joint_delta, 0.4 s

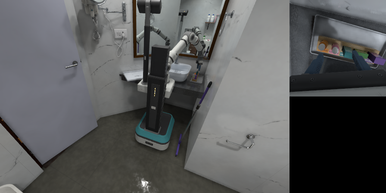R joints 33 44 82 -5 51 45, 590 -358 853, 1 -9 -100, -96 -26 2, 72. Torso joints 427. Base. Camera -1141 -257 1434, 77 30 -56, 38 -93 3

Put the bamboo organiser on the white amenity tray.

R509492517522492306506
